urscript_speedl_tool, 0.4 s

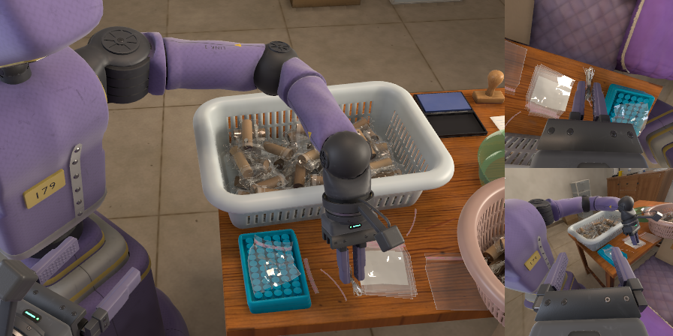R -156 440 318, 46 7 88, 88 5 -47, 68. L 142 637 448, 10 90 -41, -97 -1 -26, 11. Camera 707, 0 69 72, 100 0 0

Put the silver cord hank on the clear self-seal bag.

speedl(in_tool([0.000, 0.000, 0.000, 0.00, 0.00, 0.00]), a=5) # right
rq_move(0) # right
speedl(in_tool([-0.004, 0.009, -0.005, 0.06, 0.00, -0.12]), a=5) # left
rq_move(255) # left
